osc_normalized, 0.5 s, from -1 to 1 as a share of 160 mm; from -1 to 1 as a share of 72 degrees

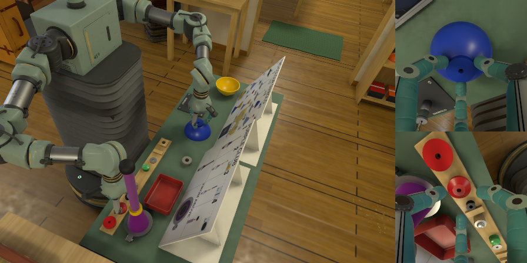R 448 -459 55, 0 0 -100, -50 86 0, 50, tips 0 -33 147, 29 16 147, -28 17 147. L 543 -8 59, 0 0 -100, 0 -100 0, 41, tips 0 29 147, 25 -15 147, -24 -14 147. Base. Camera 810 -808 915, -21 64 -74, 92 38 7

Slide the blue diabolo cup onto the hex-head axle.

[0.002, -0.007, 0.002, 0.000, 0.000, 0.000, 0.30, 0.000, 0.000, 0.000, 0.000, 0.000, 0.000, 0.000, 0.000, 0.000, 0.000, 0.000, 0.000, 0.000, 0.000, 0.000, 0.66, 0.000, -0.017, -0.005, -0.028, 0.014, -0.011, 0.032, 0.016, -0.011, 0.000, 0.000, 0.000]
